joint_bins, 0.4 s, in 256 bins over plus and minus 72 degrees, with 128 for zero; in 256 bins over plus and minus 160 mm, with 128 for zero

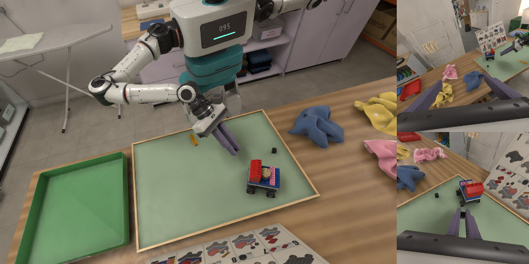R joints 76 62 -78 122 -124 56 40, 540 -171 100, 63 33 -71, 46 -89 0, 14. L joints -11 81 82 121 -66 97 4, 334 368 409, 76 -34 -55, -48 -87 -13, 128. Torso joints 324. Base. Camera 815 -379 674, -57 17 -80, 41 91 -9

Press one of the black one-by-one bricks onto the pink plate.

140 114 135 100 160 132 92 0 128 128 128 128 128 128 128 255 128 128 128 128
